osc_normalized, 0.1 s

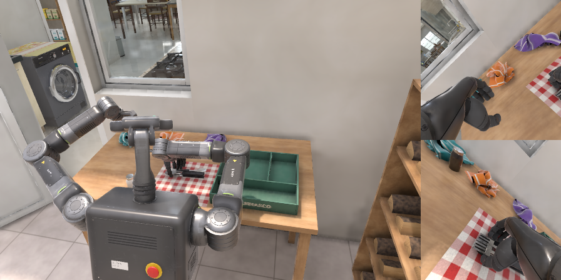R 543 89 779, 0 0 -100, 100 -3 0, 44, tips 15 17 125, 21 76 126, 4 77 125, -12 77 121, -28 79 109. L 600 271 922, 0 0 -100, -99 17 0, 40, tips 15 -19 125, 21 -74 125, 4 -74 125, -12 -75 122, -28 -77 110. Base. Camera -451 -347 1605, 82 21 -53, 20 -98 -6

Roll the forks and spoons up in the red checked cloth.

[0.000, 0.000, 0.000, 0.000, 0.000, 0.000, -0.06, -0.001, -0.016, 0.000, 0.000, 0.016, 0.000, 0.000, 0.017, 0.003, 0.000, 0.013, 0.000, 0.003, 0.013, 0.000, 0.000, 0.000, 0.000, 0.000, 0.000, 0.000, 0.17, 0.000, 0.000, 0.000, 0.000, 0.000, 0.000, 0.000, 0.000, 0.000, 0.000, 0.000, 0.000, 0.000, 0.000, 0.000, 0.000, 0.000, 0.000]
